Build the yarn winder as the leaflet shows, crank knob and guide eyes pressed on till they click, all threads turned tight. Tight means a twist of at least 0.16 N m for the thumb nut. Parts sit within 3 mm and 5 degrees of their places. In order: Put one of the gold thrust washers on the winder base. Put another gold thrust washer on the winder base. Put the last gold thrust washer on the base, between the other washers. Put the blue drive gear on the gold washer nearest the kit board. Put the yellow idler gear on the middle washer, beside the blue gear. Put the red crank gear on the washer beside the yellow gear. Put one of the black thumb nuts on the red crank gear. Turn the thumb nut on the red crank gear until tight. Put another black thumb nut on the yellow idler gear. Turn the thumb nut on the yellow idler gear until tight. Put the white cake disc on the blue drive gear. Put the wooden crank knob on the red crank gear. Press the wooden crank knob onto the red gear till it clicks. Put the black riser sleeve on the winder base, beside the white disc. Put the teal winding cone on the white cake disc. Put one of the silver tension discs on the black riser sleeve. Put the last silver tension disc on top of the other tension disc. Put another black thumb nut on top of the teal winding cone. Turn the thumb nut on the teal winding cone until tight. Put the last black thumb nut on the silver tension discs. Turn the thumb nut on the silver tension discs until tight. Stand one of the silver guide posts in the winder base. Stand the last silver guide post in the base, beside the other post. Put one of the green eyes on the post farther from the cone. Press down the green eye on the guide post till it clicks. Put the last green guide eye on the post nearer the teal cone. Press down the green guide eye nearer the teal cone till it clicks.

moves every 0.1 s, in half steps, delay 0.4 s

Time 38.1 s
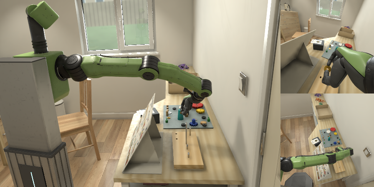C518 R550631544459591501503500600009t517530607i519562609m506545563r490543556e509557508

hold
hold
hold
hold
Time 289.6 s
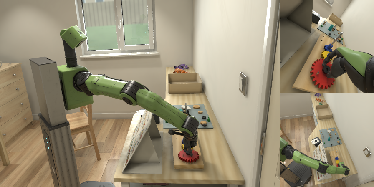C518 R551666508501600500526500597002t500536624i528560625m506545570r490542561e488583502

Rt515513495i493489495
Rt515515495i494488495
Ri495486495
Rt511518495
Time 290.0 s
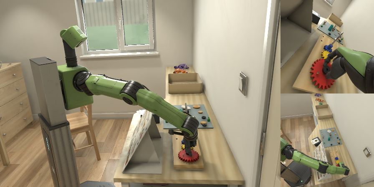C518 R551666508501600500526500597006t503532624i525562625m506545570r490542561e488583502

Rt505501499i498501500
Rt503498499i499504500
Rt502497499i500504500
Rt496498500i503503500
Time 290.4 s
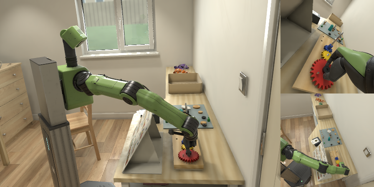C518 R551666508501600500525500597012t512529625i516566625m506545570r490542561e488583502

Rt489501500i510499500
Rt484505500i514495500
Rt485508500i513492500
Rt494509500i506491499
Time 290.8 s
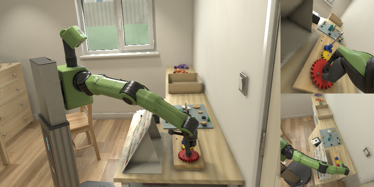C518 R551666508501600500526500597016t516526624i515570625m506545570r490542561e488583502

Rt504512499i498489498
Rt511515498i493486496
Rt514511499
Ri494490497
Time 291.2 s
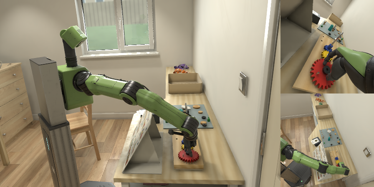C518 R551666508501600500526500597009t498531625i530565625m506545570r490542561e488583502

Rt514510498i494491496
Rt514511497i494490495
Rt514513496i494490495
Rt513514495i493489495
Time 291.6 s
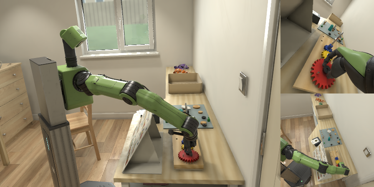C518 R551666508501600500526500597003t501534625i528560625m506545570r490542561e488583502

Rt513516495
Rt512517494i495487495
Ri497486496
Rt504501499i497501500
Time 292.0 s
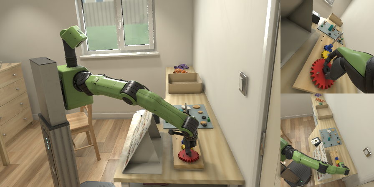C518 R551666508501600500526500597009t506530625i524563625m506545570r490542561e488583502

Rt502499499i499503500
Rt501496499i500505500
Rt499498500i501503500
Rt492500500i507501500
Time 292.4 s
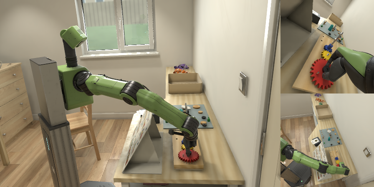C518 R551666508501600500526500597011t515529625i515566625m506545570r490542561e488583502

R500500500t485504500i512496500
Rt484508500i515493500
Rt490509500i509492500
Rt500511500i501490499
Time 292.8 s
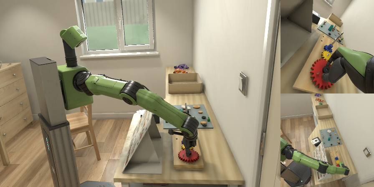C518 R551666508501600500526500597017t515525624i516571625m506545570r490542561e488583502

Rt509513499i494487497
Rt512515498i492486496
Rt514510499i495491497
Ri495491496
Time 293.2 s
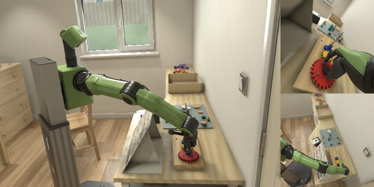C518 R551666508501600500526500597006t498533624i531563625m506545570r490542561e488583502

Rt514510498i495491496
Rt514511496i494490495
Rt514513495i494490495
Rt514514495i494489495
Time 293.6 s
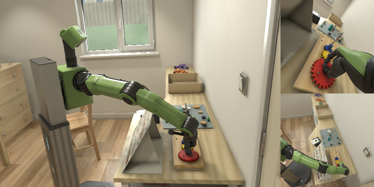C518 R551666508501600500526500597003t501535625i527560625m506545570r490542561e488583502

Rt513515495i494488495
Rt512516495i496487496
hold
Rt504499499i499502500
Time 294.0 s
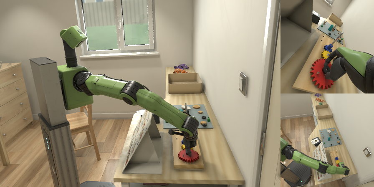C518 R551666508501600500525500597009t508531624i521564625m506545570r490542561e488583502

Rt502496499i498505500
Ri499505500
Rt495498500i504503500
Rt488501500i511498500
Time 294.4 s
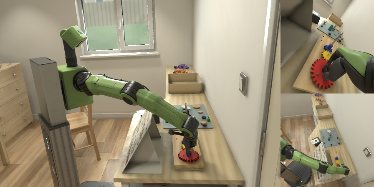C518 R551666508501600500526500597011t514530625i516566625m506545570r490542561e488583502

Rt484506500i515494500
Rt486508500i512492500
Rt495510500i504491499
Rt506513499i497488497
